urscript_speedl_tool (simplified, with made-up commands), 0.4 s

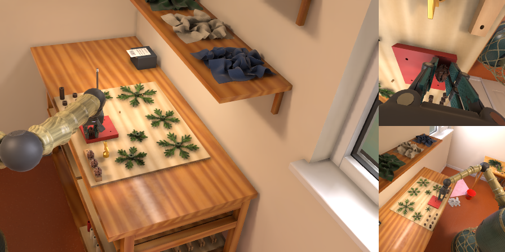R -274 1204 1474, -12 94 33, -94 0 -34, 28. Camera 2084, 7 61 79, 99 -12 0

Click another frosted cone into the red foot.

speedl(in_tool([-0.001, 0.001, 0.000, -0.01, 0.00, 0.00]), a=5)
rq_move(160)
